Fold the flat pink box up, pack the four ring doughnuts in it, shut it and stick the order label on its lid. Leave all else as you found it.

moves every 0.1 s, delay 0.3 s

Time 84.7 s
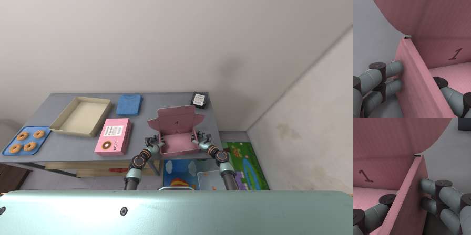C555 R532678340449536578586521546008t500490643i512515646m488516646e563631221 L475679334538541583592472472013t500512641i512483646m488482647e455628212 E500555

hold
Lt500491497i500513495m500515495
Lt500482491i500520491m500522490
L499513498t500479489i500523490m500525489
L499515497504507504500
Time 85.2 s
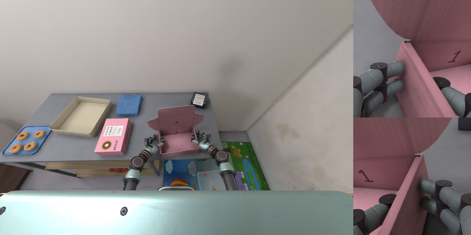C555 R531678340449536578586521546008t500490643i512515646m488516646e563631221 L474678334538539584592474470013t500514642i512484646m488483646e454628212 E500555

L499517496505507504500
L499520495505508504500
L499522495504508505500
hold
hold
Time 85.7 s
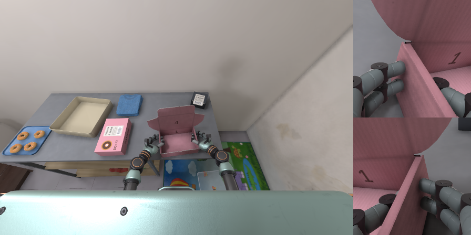C555 R531678340449536578586521546008t500490643i512515646m488516646e563631221 L474678334537536586592474471011t500512641i512485646m488484646e454628212 E500555

hold
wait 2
R502504503t500510495i500495499m500491498 L501514496t500482491i500520491m500522490
R505502503t500506497i500496499m500493498 L501505498t500487495i500516494m500518493
R505499504t500505498i500498499m500495499 L500501501t500493498i500511496m500513495
R503498506t500504499m500497500 L499499505503509503500t500497500i500507498m500508497
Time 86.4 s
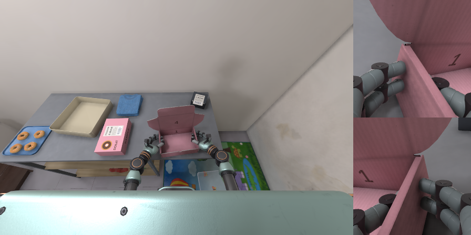C555 R531678341449536578586521546008t500490643i512515646m488516646e563631221 L474678335537534586592475470011t500513641i512485646m488484646e454628212 E500555

R499498508501498501500t500503499i500499500m500499500 L496498513505510503500t500499501i500504499m500505499
R496500510t500503499i500500501 L493499520504510500500t500500501i500502499m500502499
R494501512500497500500t500502499 L491501523503509500500t500501501i500502500m500501500
R493502511t500502500m500499500 L491502523502508500500i500501500m500501500
R496502508i500499499 L494502517501506500500t500501500m500501500
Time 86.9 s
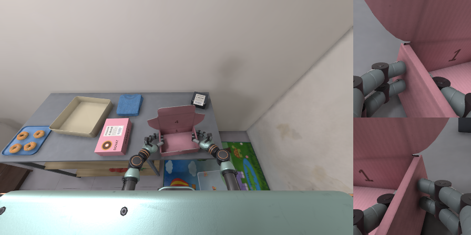C555 R532676341448536578586521547010t500488644i512514646m488515646e565631221 L474677336540537584591478465013t500515643i512486646m488486646e453628213 E500555

R498502505t500502499i500499499m500499500 L496502511501505500500t500501500m500502499
R500502503501498501500t500502499m500499500
L500502503i500502500m500503500
Lm500502500
hold
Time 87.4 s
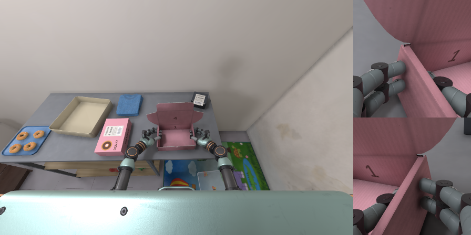C555 R529676345447536577585521548013t500486645i512516647m488516647e563631225 L470676344548536580588479457017t500518644i512485646m488485646e445631223 E500555

hold
hold
R501501500
R501501499
R501501499
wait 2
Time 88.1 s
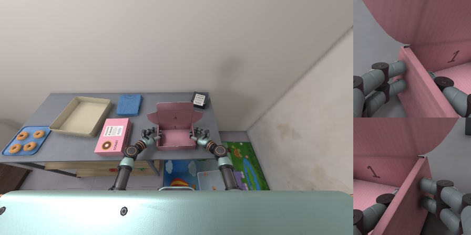C555 R529676345446536577584521549013t500486644i512516647m488517647e563631225 L470676345549536580587479456017t500519644i512485646m488486646e444631223 E500555

Rt500501500m500499500 Lt500499501
Ri500499500 Lt500500501i500499500m500499500
Rt500499500i500501500m500501500 Lt500503501i500495500m500494500
Rt500498500i500502500m500502500 Lt500505500i500491500m500491500
Rt500497500i500504500m500503500 Lt500505500i500492500m500491500
Rt500496500i500505500m500505500 Lt500504500
Rt500492501i500506500m500506500
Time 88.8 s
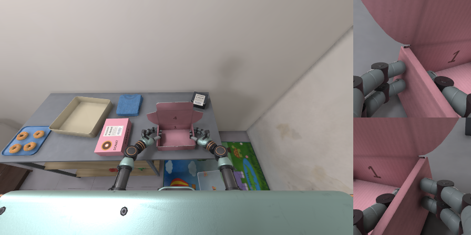C555 R529676345446536576584522549014t500486645i512517647m488517647e563631225 L470676345549536580587479456019t500520645i512484646m488485646e444631223 E500555

hold
Rt500494501 Lt500501501
Rm500501499
Rt500498500
Lt500499500
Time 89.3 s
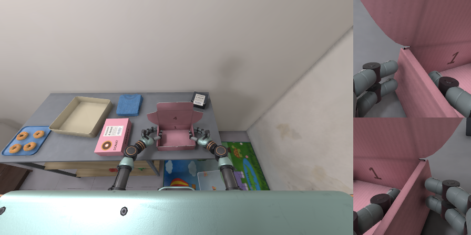C555 R529676345446535576584522550028t500478645i512523647m488523647e563631225 L470677345549535579587479455033t500526645i512476647m488476646e444631224 E500555

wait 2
R505485495t500499500i500501500m500501500 L497484494i500499500m500499500
R509468489 L493467489
R511458485 L492456485
R509460484500500500500t500496500i500504499m500504500 L494460486
R503465478t500488500i500512499m500512500 L497475492
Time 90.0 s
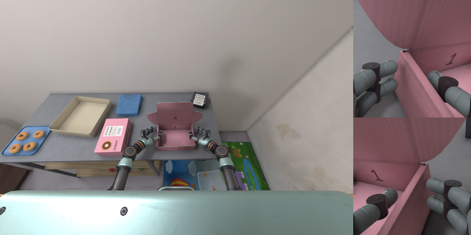C555 R530672343446535576584521550033t500475646i512525647m488525646e564631223 L469672343549536579587479455034t500526646i512476647m488475646e443631222 E500555

R496471470t500481500i500519500m500519500 L500491498
R493472465 L501500501
R494473468
R498483480
R501495494
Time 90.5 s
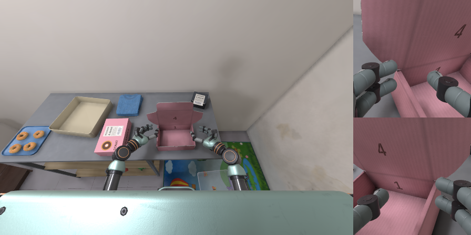C555 R531652331446536576584521550060t500461646i512538647m488538647e567628210 L466659339549536579587479455034t500526646i512475647m488475646e438629214 E500555

Rt500499500
hold
hold
hold
hold
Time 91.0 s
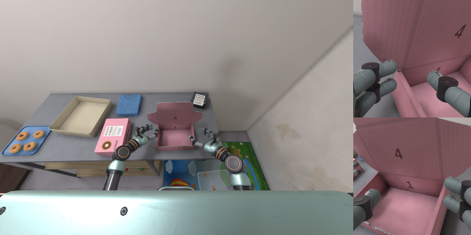C555 R530646324446535576584521550072t500455646i512544647m488544646e564624200 L466659339549535579587479455034t500526646i512475647m488475646e438629214 E500555

L500501500
hold
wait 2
E498500
E481496
E452488
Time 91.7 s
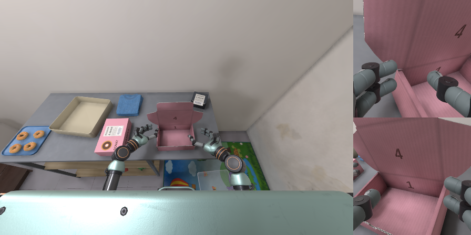C555 R530646324446535576584521550073t500455646i512544647m488544646e564624201 L466659339549535579587479455034t500526646i512475647m488475646e438629214 E500555

E417478
E391471
E382469
E394472
E424480
hold
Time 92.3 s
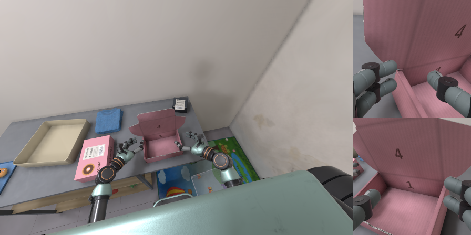C551 R504647328427535559568521570073t500455646i512544647m488544646e570625218 L439660325526535590596479480034t500526646i512475647m488475646e445630197 E485551

hold
hold
hold
hold
hold
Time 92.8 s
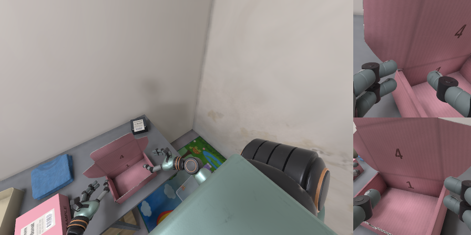C545 R467649320411535527536521591073t500455646i512544647m488544646e570627244 L408662293491535593596479518034t500526646i512475647m488475646e462632177 E462545

hold
B500500502
B501501509
B501502518
B502503528
B503504537
B504505546
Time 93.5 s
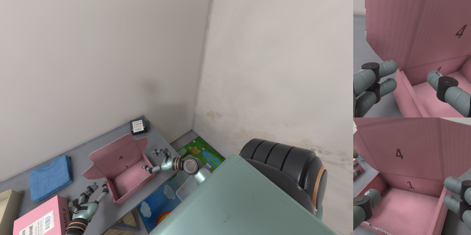C545 R466649320410535527536521591073t500455646i512544647m488544646e570627244 L407662292490535593596479518034t500526646i512475647m488475646e462632177 E462545

B504506556
B504508561
B505509566
B505511570
B506511576
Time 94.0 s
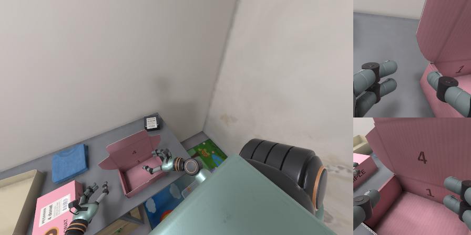C545 R468650318410536527536522591073t500455646i512544647m488544646e573626240 L409662290490536593596479518034t500526646i512475647m488475646e465632172 E462545

B506511582
B507510585
B506510585
B506510587
B506509585
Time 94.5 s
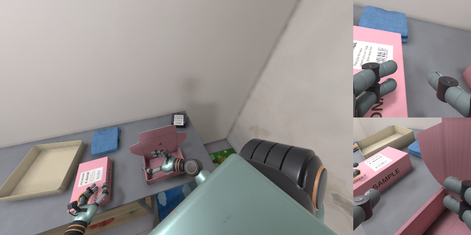C545 R468649317410535527536521591073t500455646i512544647m488544646e572626239 L409662290490535593596479518034t500526646i512475647m488475646e465632172 E462545

B506509584
B506509584
L502501501 B505508579
B505507574
B505507568
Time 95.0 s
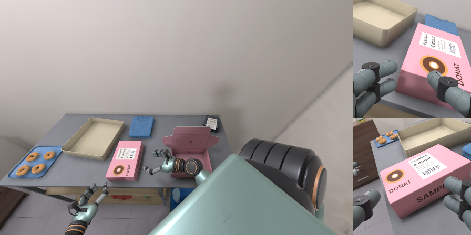C545 R468649317410535527536521591073t500455646i512544647m488544646e572626239 L409662290490535593596479518034t500526646i512475647m488475646e465632172 E462545

B505507565
B504506556
B503505549
B503504541
B502503531
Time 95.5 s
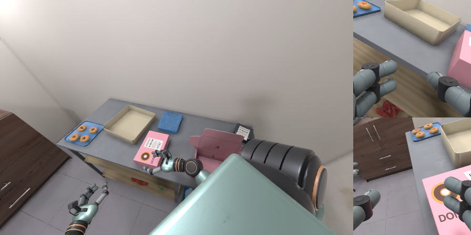C545 R468649317410535527536521591073t500455646i512544647m488544646e572626239 L409662290490535593596479518034t500526646i512475647m488475646e464632172 E462545

B502503522
B501502513
B501500507
B504495512
B509490526
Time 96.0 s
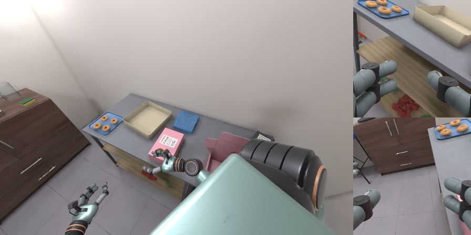C545 R468649317410535527536521591073t500455646i512544647m488544646e573626239 L409662290490535593596479518034t500526646i512475647m488475646e465632172 E462545

B515484543
B519480556
B522476566
B524476572
B526476575
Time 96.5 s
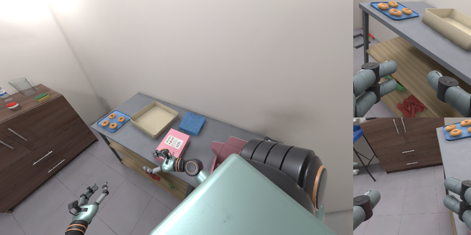C545 R468649317410535527536521591073t500455646i512544647m488544646e572626239 L409662290490535593596479518034t500526646i512475647m488475646e464632172 E462545

B525477571
B522479565
B519481557
B514485542
B509490526
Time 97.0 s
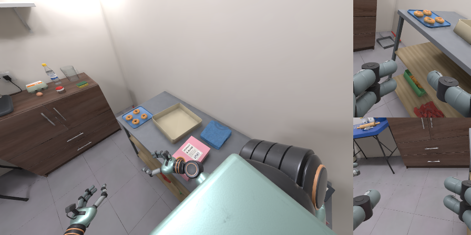C546 R468649314410535527536521591073t500455646i512544647m488544646e570624232 L409662286490535593596479518034t500526646i512475647m488475646e463630166 E462545

L501500496501500500500 B505497511
B509500502
B520501499
B536500499
B548500500
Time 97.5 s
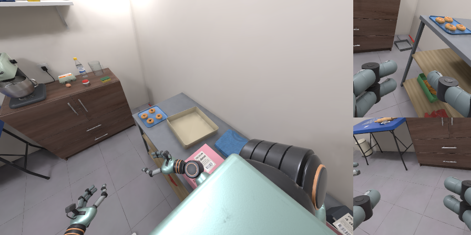C546 R468649313410535527536522591073t500455646i512544647m488544646e570624230 L409661285490535593596479518034t500526646i512475647m488475646e463630164 E462545

B558500500
B563501501
B564501500
B563500500
B556500500
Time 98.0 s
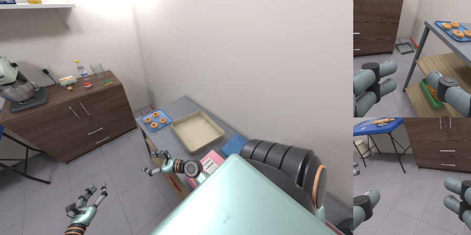C546 R467649314410535527536522591073t500455646i512544647m488544646e570625232 L408662287490535593596479518034t500526646i512475647m488475646e463630166 E462545

L501501499 B545500501
B534501500
B518500500
hold
hold
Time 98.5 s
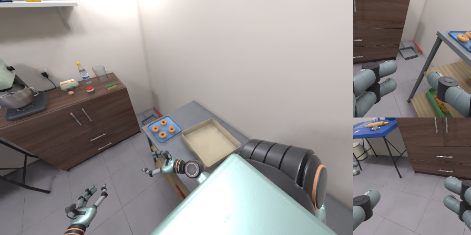C546 R468649313410535527536521591073t500455646i512544647m488544646e571624231 L409661286490535593596479518034t500526646i512475647m488475646e463630165 E462545

hold
hold
hold
R494511521496505493500 L500500500
R490522543492510487500
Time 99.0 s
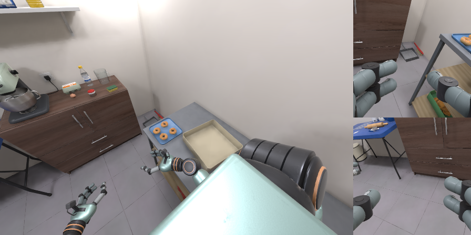C545 R464649318410535527535521591073t500455646i512544647m488544646e565626239 L405662290490535593596479518034t500526646i512475647m488475646e458631173 E462545

R490526556490515484500
R495525558490518484500
R499521557491520485500
R503519557492523485500
R507518558492526484500
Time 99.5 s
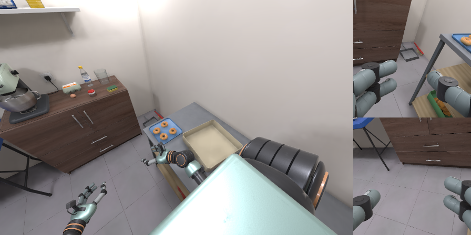C545 R461657333420550533549523584073t500454646i512544647m488544646e556632251 L405662291490535593596479518034t500526646i512475647m488475646e458631173 E462545

R511517557492529484500
R515515555492533483500
R518514550492536483500
R520510540493537482500
R521507531494536482500
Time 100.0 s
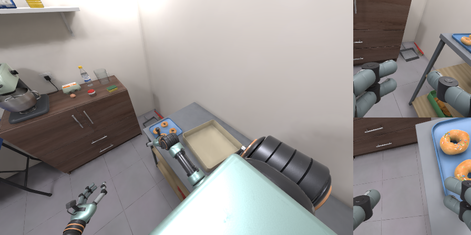C545 R464668363455574550584516553073t500454646i512544647m488544646e539635272 L405662291490535593596479518034t500526646i512475647m488475646e458631173 E462545

R514502516497523488500
R506500505499509495500
hold
hold
hold
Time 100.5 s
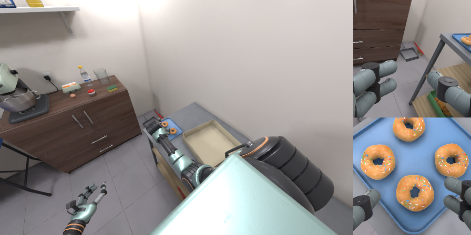C545 R474673383508585552600492497073t500454646i512544647m488544646e520628290 L405662290490535593596479518034t500526646i512475647m488475646e458631172 E462545

hold
R500499498 L500499500
R500497497
hold
hold
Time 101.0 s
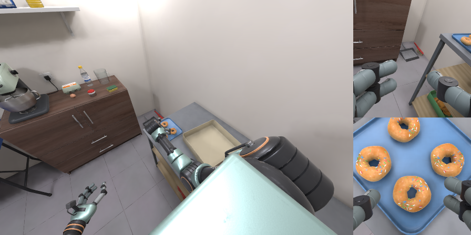C545 R474673383510585552600491496073t500454646i512544647m488544646e519628291 L405662290490535593596479518034t500526646i512475647m488475646e458631173 E462545

hold
hold
R503511503t500502500i500498500m500498500
R504523507t500505500i500496500m500496500
R504529507t500502500i500499500m500498500
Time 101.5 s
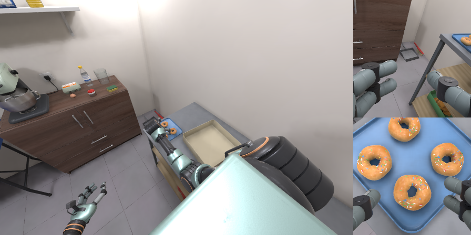C545 R474673382509585552600491496073t500454646i512544647m488544646e519628290 L405662290490535593596479518034t500526646i512475647m488475646e458631173 E462545

R503528505t500499500m500501500
R502522502t500498500m500501500
R501513500m500501500
R500505499
hold
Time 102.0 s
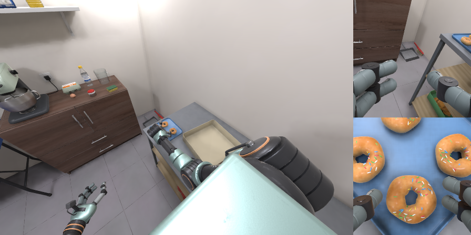C545 R475685385510585552600491496069t500456646i512542647m488543646e520627293 L405662290490535593596479518034t500526646i512475647m488475646e458631173 E462545

hold
Rt500504500i500496500m500496500
Rt500512500i500488500m500488500
Rm500488500
Rt500508500i500494500m500493500
Rt500501499i500501499m500498499
